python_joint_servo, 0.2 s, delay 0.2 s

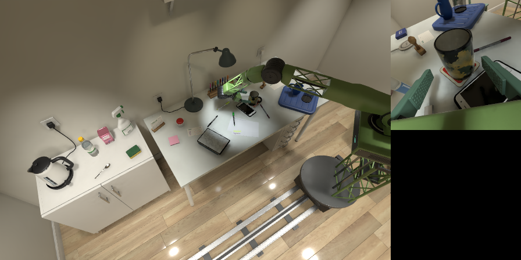R joints 2 81 59 -32 97 -22, 899 -158 83, -74 -51 -44, -56 83 0, 100. Torso joints 816. Base. Camera 683 1092 1415, 30 -48 -83, -90 -43 -7
arm.servo_j([0.034, 1.420, 1.029, -0.567, 1.696, -0.388])
arm.gripper.move(0.100)
torso.move(0.816)
base.move(0.000, 0.000, 0.000)

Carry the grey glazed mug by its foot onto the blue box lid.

arm.servo_j([0.060, 1.440, 1.133, -0.580, 1.579, -0.338])
arm.gripper.move(0.091)
